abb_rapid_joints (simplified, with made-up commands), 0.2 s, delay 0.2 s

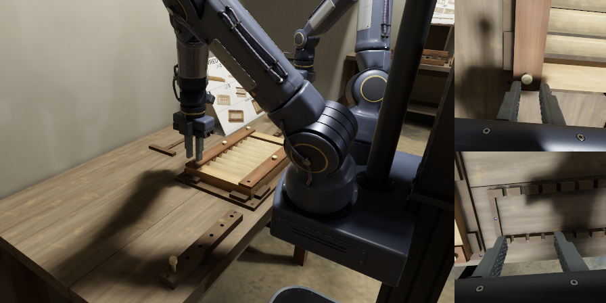R joints -21 11 -53 119 -12 44 -23, 325 -378 963, 0 0 -100, 0 -100 0, 60. L joints 0 41 20 107 -45 50 -40, 437 108 905, 0 0 -100, -100 0 0, 23. Torso joints 540. Base. Camera -97 773 1338, 48 -76 -44, -84 -55 2
T_ROB_R: MoveAbsJ [-20.8,11.2,-52.7,119.1,-11.9,44.1,-22.9], v10, fine, tool0;
T_ROB_R: g_MoveTo 59.7;
T_ROB_L: MoveAbsJ [0.4,41.0,20.2,106.8,-44.5,49.8,-40.2], v10, fine, tool0;
T_ROB_L: g_MoveTo 23.4;
Set_torso [540.3];
Set_base [0.0,0.0,0.0];

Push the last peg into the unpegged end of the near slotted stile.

T_ROB_L: MoveAbsJ [11.2,29.6,19.1,119.7,-44.8,44.0,-48.3], v300, fine, tool0;
T_ROB_L: g_MoveTo 33.2;
Set_base [0.0,0.1,0.0];
